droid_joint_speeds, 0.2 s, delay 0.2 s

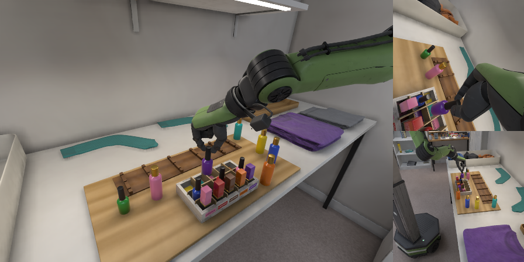R joints -27 40 111 -55 36, 350 -402 177, -4 -27 -96, 97 -22 3, 2, tips 15 34 124, 16 58 125, 7 44 63, -10 43 56. Torso joints 920. Base. Camera 343 -13 418, 9 -89 -45, -99 -11 3

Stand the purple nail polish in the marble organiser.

[-0.02, 0.01, 0.01, 0.01, 0.02, 1.00, 0.000, 0.000, 0.000, 0.000, 0.000, 0.000, 0.000, 0.000, 0.000, 0.000, 0.000, 0.000, 0.000, 0.000, 0.000, 0.00]
